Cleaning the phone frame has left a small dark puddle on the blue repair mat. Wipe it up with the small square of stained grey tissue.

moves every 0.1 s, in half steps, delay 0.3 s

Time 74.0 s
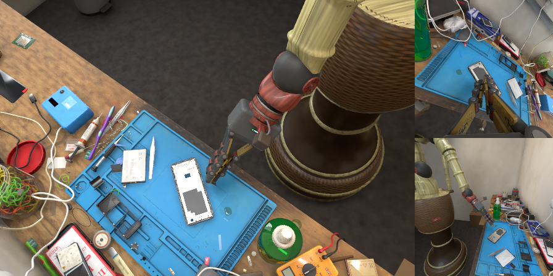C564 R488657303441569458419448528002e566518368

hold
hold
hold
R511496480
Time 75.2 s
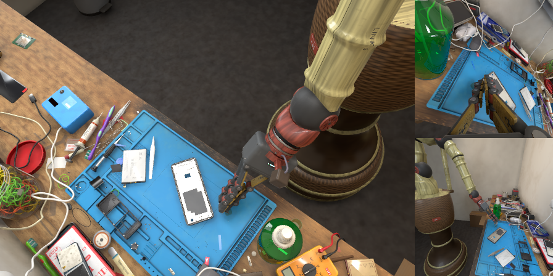C564 R496666286441569458419448528002e565525354

hold
R504496501
R506496500
R506496497
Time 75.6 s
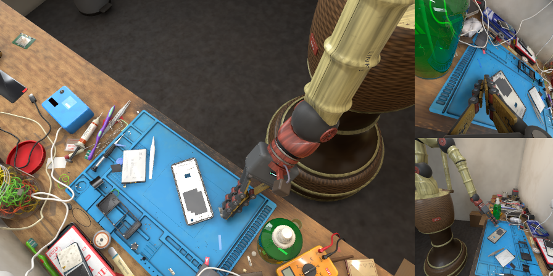C564 R496671286441569458419448528002e565529353

R503496494
R497496494
R494496497
R493496504
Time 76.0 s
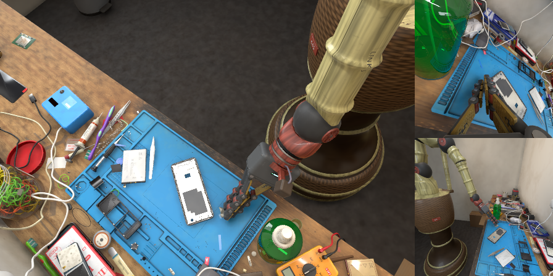C564 R497671285441569458419448528002e565529352

R495498509
R497496511
R502496513
R506496511
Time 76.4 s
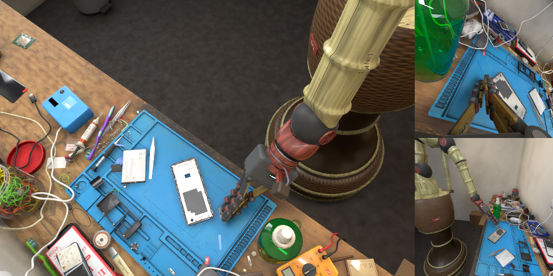C564 R495671285441569458419448528002e564530352

R510496507
R511496500
R510496496
R507496493
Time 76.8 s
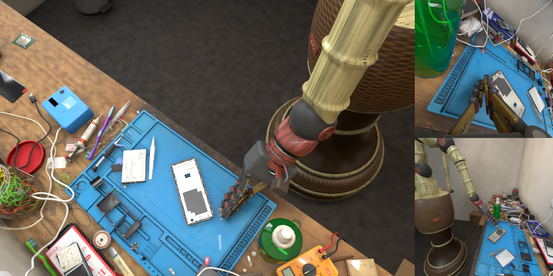C564 R496671287441569458419448528002e564529353

R503496491
R498496493
R493496496
R490496502
